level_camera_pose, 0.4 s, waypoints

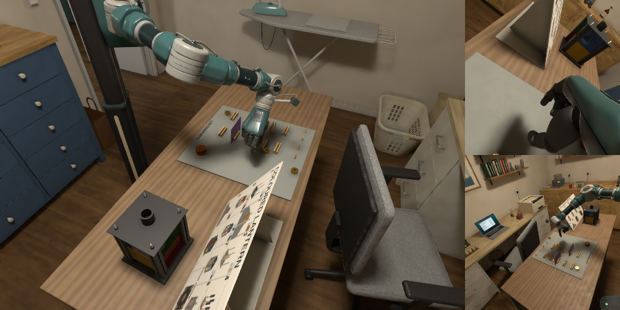R 101 668 732, 0 100 0, -47 0 -88, 30, tips 15 16 124, 15 78 125, 6 44 75, -10 40 66, -22 39 60. Base. Camera 769, 1 70 71, 100 -2 0
R525667433500600500453500412030t500500500i500500500m500500500r500500500l500500500 B500500500

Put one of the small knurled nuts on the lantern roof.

R538677448500600500453500412030m501500500r500500499l501500499
